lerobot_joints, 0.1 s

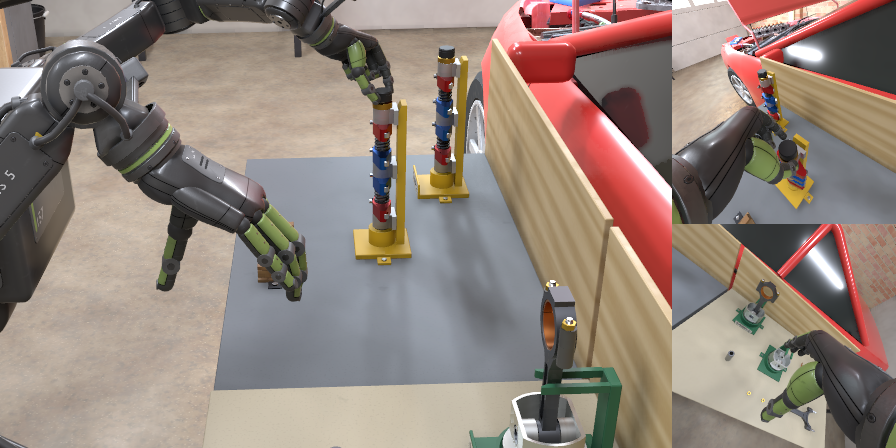R joints 129 81 -84 99 92 -98 18, 398 -447 379, 0 0 -100, 100 0 0, 96, tips 15 -12 123, 21 106 124, 4 106 125, -13 107 122, -28 104 102. L joints 115 53 -100 100 62 -84 116, 590 304 295, 43 -24 -87, -49 -87 -1, 23, tips 15 -20 124, 15 -73 125, 6 -43 72, -10 -41 62, -21 -40 56. Torso joints 331. Base. Camera 486 -1194 816, 1 89 -46, 100 -2 -2
{"right_j1.pos": 128.7, "right_j2.pos": 81.3, "right_j3.pos": -83.7, "right_j4.pos": 98.7, "right_j5.pos": 91.6, "right_j6.pos": -97.9, "right_j7.pos": 17.6, "right_grip.pos": 100, "right_thumb_x.pos": 14.9, "right_thumb_y.pos": -12.1, "right_thumb_z.pos": 123.0, "right_index_x.pos": 21.1, "right_index_y.pos": 105.7, "right_index_z.pos": 124.2, "right_middle_x.pos": 3.9, "right_middle_y.pos": 106.3, "right_middle_z.pos": 125.3, "right_ring_x.pos": -12.6, "right_ring_y.pos": 106.7, "right_ring_z.pos": 121.6, "right_little_x.pos": -28.2, "right_little_y.pos": 104.4, "right_little_z.pos": 102.2, "left_j1.pos": 114.9, "left_j2.pos": 53.4, "left_j3.pos": -99.7, "left_j4.pos": 99.8, "left_j5.pos": 61.8, "left_j6.pos": -83.7, "left_j7.pos": 116.2, "left_grip.pos": 24, "left_thumb_x.pos": 15.5, "left_thumb_y.pos": -20.3, "left_thumb_z.pos": 124.3, "left_index_x.pos": 15.0, "left_index_y.pos": -73.4, "left_index_z.pos": 125.4, "left_middle_x.pos": 6.4, "left_middle_y.pos": -43.2, "left_middle_z.pos": 72.4, "left_ring_x.pos": -9.6, "left_ring_y.pos": -40.9, "left_ring_z.pos": 61.8, "left_little_x.pos": -21.5, "left_little_y.pos": -39.5, "left_little_z.pos": 56.2, "t1.pos": 331.0, "forward.pos": 0.0, "left.pos": 0.0, "turn_left.pos": 0.0}

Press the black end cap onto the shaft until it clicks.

{"right_j1.pos": 128.7, "right_j2.pos": 81.3, "right_j3.pos": -83.7, "right_j4.pos": 98.8, "right_j5.pos": 91.6, "right_j6.pos": -97.9, "right_j7.pos": 17.6, "right_grip.pos": 100, "right_thumb_x.pos": 14.9, "right_thumb_y.pos": -12.0, "right_thumb_z.pos": 123.1, "right_index_x.pos": 21.1, "right_index_y.pos": 105.6, "right_index_z.pos": 124.3, "right_middle_x.pos": 3.9, "right_middle_y.pos": 106.3, "right_middle_z.pos": 125.3, "right_ring_x.pos": -12.6, "right_ring_y.pos": 106.7, "right_ring_z.pos": 121.6, "right_little_x.pos": -28.2, "right_little_y.pos": 104.3, "right_little_z.pos": 102.2, "left_j1.pos": 115.8, "left_j2.pos": 53.1, "left_j3.pos": -98.9, "left_j4.pos": 98.9, "left_j5.pos": 62.8, "left_j6.pos": -84.6, "left_j7.pos": 114.9, "left_grip.pos": 24, "left_thumb_x.pos": 15.3, "left_thumb_y.pos": -20.5, "left_thumb_z.pos": 124.3, "left_index_x.pos": 15.0, "left_index_y.pos": -73.2, "left_index_z.pos": 125.4, "left_middle_x.pos": 6.3, "left_middle_y.pos": -43.2, "left_middle_z.pos": 74.4, "left_ring_x.pos": -9.7, "left_ring_y.pos": -41.0, "left_ring_z.pos": 62.9, "left_little_x.pos": -21.1, "left_little_y.pos": -39.7, "left_little_z.pos": 57.3, "t1.pos": 331.0, "forward.pos": -0.1, "left.pos": 0.0, "turn_left.pos": 0.0}
